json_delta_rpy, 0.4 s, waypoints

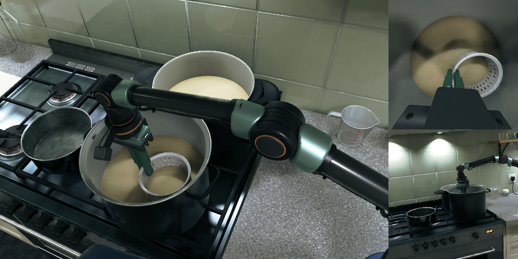R 415 373 129, -7 -7 -99, -74 -66 10, 5. Camera -47 375 751, 64 -17 -75, -35 -93 -8

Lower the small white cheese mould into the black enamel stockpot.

{"arm": {"position": {"x": 0.1, "y": 0.1, "z": -0.2}, "rotation": {"roll": 0.0, "pitch": -0.1, "yaw": 0.0}, "grip": 0.37}}
